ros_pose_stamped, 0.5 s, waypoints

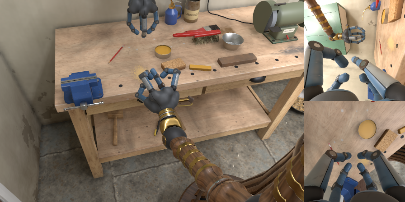R 749 -325 323, 0 -1 -100, -62 79 -1, 34, tips 0 -27 178, 26 0 179, 0 27 179, -26 0 179. L 552 -85 335, 70 -68 21, -34 -57 -75, 14, tips 0 0 179, 34 0 132, 0 -34 133, -34 0 132. Camera 208 533 969, 32 -58 -75, -86 -51 2
right_pose: {position: {x: 0.7489, y: -0.3246, z: 0.3227}, orientation: {x: 0.328, y: -0.945, z: 0.004, w: 0.000}}
right_gripper: {position: 0.0337}
right_thumb: {thumb_x: 0.0000, thumb_y: -0.0266, thumb_z: 0.1784}
right_index: {index_x: 0.0263, index_y: 0.0001, index_z: 0.1786}
right_middle: {middle_x: 0.0000, middle_y: 0.0267, middle_z: 0.1788}
right_ring: {ring_x: -0.0263, ring_y: 0.0001, ring_z: 0.1786}
left_pose: {position: {x: 0.5524, y: -0.0849, z: 0.3349}, orientation: {x: -0.429, y: 0.461, z: -0.776, w: 0.038}}
left_gripper: {position: 0.0144}
left_thumb: {thumb_x: 0.0000, thumb_y: 0.0001, thumb_z: 0.1788}
left_index: {index_x: 0.0339, index_y: 0.0000, index_z: 0.1317}
left_middle: {middle_x: 0.0001, middle_y: -0.0339, middle_z: 0.1326}
left_ring: {ring_x: -0.0343, ring_y: -0.0002, ring_z: 0.1319}

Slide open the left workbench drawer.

right_pose: {position: {x: 0.7493, y: -0.3252, z: 0.3230}, orientation: {x: 0.328, y: -0.945, z: 0.004, w: 0.000}}
right_gripper: {position: 0.0339}
right_thumb: {thumb_x: 0.0000, thumb_y: -0.0265, thumb_z: 0.1784}
right_index: {index_x: 0.0264, index_y: 0.0001, index_z: 0.1785}
right_middle: {middle_x: 0.0000, middle_y: 0.0265, middle_z: 0.1786}
right_ring: {ring_x: -0.0264, ring_y: 0.0001, ring_z: 0.1785}
left_pose: {position: {x: 0.5518, y: -0.0847, z: 0.2149}, orientation: {x: -0.430, y: 0.461, z: -0.776, w: 0.038}}
left_thumb: {thumb_x: 0.0000, thumb_y: 0.0000, thumb_z: 0.1788}
left_index: {index_x: 0.0343, index_y: -0.0001, index_z: 0.1324}
left_middle: {middle_x: 0.0001, middle_y: -0.0343, middle_z: 0.1326}
left_ring: {ring_x: -0.0345, ring_y: -0.0002, ring_z: 0.1319}
